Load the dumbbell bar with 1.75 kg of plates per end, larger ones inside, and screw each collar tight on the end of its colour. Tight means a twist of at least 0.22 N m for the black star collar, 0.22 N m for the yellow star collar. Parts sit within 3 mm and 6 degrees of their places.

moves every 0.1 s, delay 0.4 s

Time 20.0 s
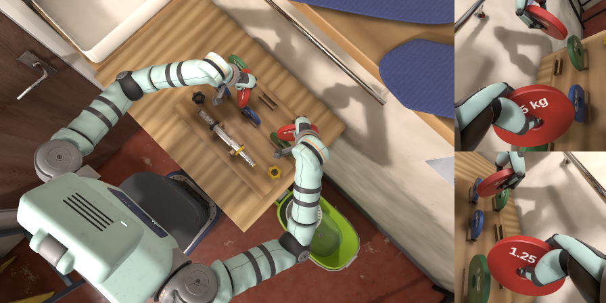C582 R554716296511599498509501600000t513535602i518542605m506540603e546706210 L513721335498599512400499492000t512465602i518459605m504461602e423704330

R479498478500485491500 L469495493509516500500
R480500479501485491500e496513485 L470497493510515500500
R481504480501485491500e494517485 L470498493510515499500
R482509482501485491500e493517483 L470498493509516499500
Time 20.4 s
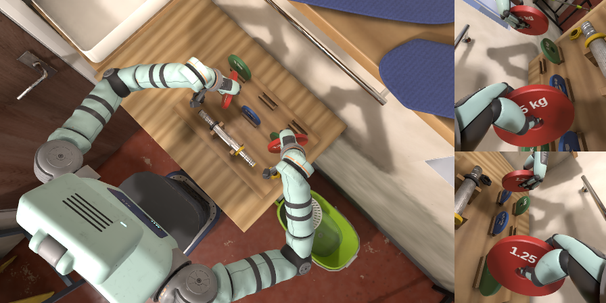C582 R546716287526596501486503599000t513535602i518542605m506540603e547708202 L501721333501596527401497515000t512465602i518459605m504461602e412707334

R482512483502485491500t504527485m498492495e491518481 L470500493509516498500
R483514483503484491500e488521479 L470501493508516497500i497526484m500505497
R484516483503484492500e486522478 L469503493508515497500e465508496
R485516484503486494500e485520477 L471505493506514497500e466508494
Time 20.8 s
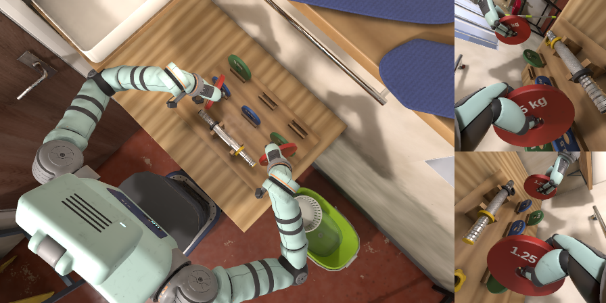C582 R539719279539592510465505593000t513535602i518542605m506540603e546713194 L488722331511591540407495537000t512464602i518459605m504461602e399710335

R485516484503487496500e484519476 L474508493503513497500e468510490
R488517485504489500500e482518476 L479513495499511497500e471513487
R490518487504491504500i497475485m500492494e482516478 L483519495495508497500e476515485
R493518490503494508500e483513481 L487524496491505498500e481516485
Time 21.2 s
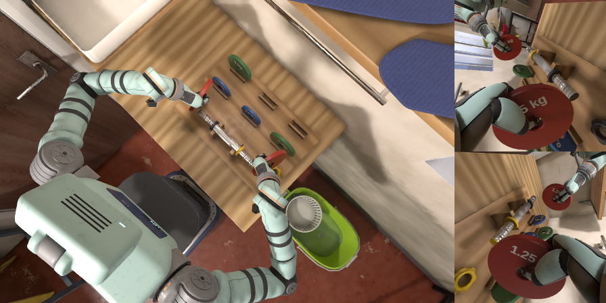C582 R532727273546585524444507583000t513536602i518542605m504539603e540723184 L476724329525585547418493557000t512465602i518459605m503462602e384714334

R495518491502496512500 L491527497488503498500e487516485
R497518493501497512500 L493526498489502499500e492515486
R497516494501498510500 L494522498491501499500e495512488
R498510495500499506500 L496515497494501499500t507473485m501505496e497508492
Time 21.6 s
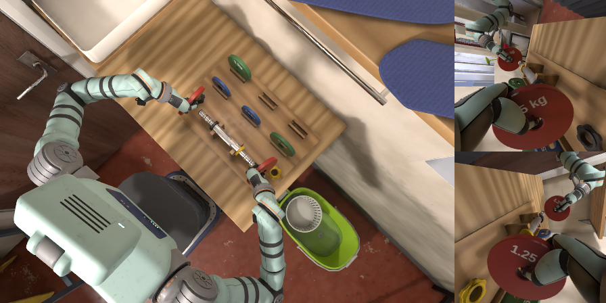C582 R528737268539585536432500573000t513536602i518542605m504539602e532731173 L468733327536585538428500569000t512465602i518459605m503462602e371720328

R498507496500500503500 L497509497497500500500e500505495
R498503498i497477486 L497504498t506474485m501504497e501503498
R498499498500500500500m500492495 L498499498500500500500e501501500
Rt504526486 Le501500501
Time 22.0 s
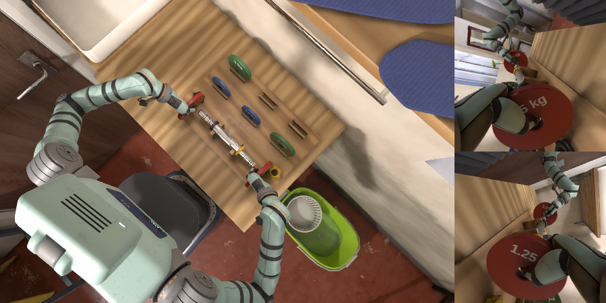C582 R526747266523589539430487570000t513536602i518541604m504538602e525736167 L466746326539589523430513570000t512465602i518459605m503462602e366727321

Rm500494497 L499497499t505474486
Ri497477486
hold
Rt505526486m500493495
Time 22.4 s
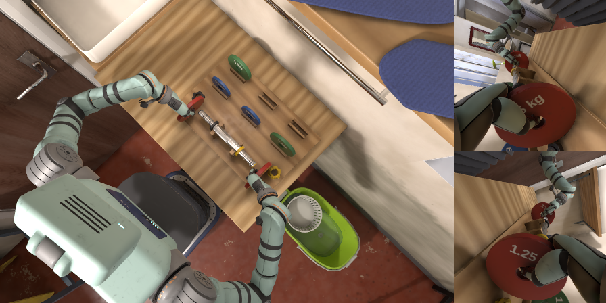C582 R526749265521590539430486570000t512536602i518541604m504538602e522737167 L466749326539590521430514570000t513465602i518459605m506462602e365729319

Rm500494496
R499500499t504520490i498482490m500496497 L500501500t503480490i498520489m499503498
Rt501507497i499493497m499498499 Lt501493497i499507497m499501499
Rt500499500i500501500m499501500 Lt500501500i500499500m500499500
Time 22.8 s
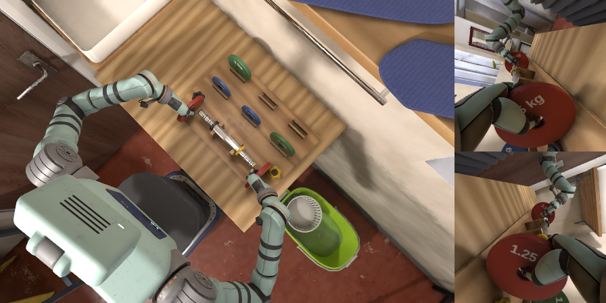C582 R526749265521590539430486570000t512536602i518541604m504538602e523737167 L466749326539590521430514570000t513465602i518459605m506462602e365729319

Rt500499500m500502500 Lt500501500i500499500m501498500
Rt500499500i500501500 Lt500502500i500499499m501498500
Rt499498500i500501500m500503501 Lt500502500i500498499m501497500
Rt499493500i500507499m500508501 Lt499507501i500491500m501492502
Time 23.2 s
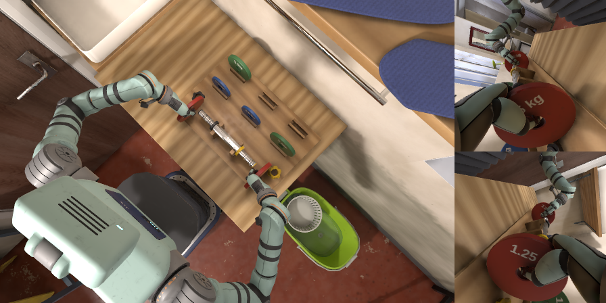C582 R526750265521589539430486570000t512535602i518542605m504538602e522737167 L466749326539590521430514570000t513466602i518458605m505462602e366729319

Rt499486501i500515500m500512501 Lt499512502i500485501m501487503
Rt500488502i500513501m500513502 Lm499487502
Rt501493502m500513503 Lm498490502
Ri500503500m500508502 Li500496500
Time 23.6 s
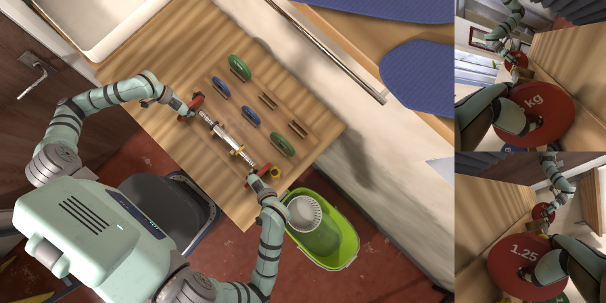C582 R526750265521590539430486570000t513533602i518544605m504540602e522737167 L466750326539590521430514570000t514468603i518457604m506458602e366729319

Rm499509502 Lm498494501
Rm499509502 Lm498494501
Rm499510502 Lm498493501
Rt500499500m499511502 L501498500m498492502
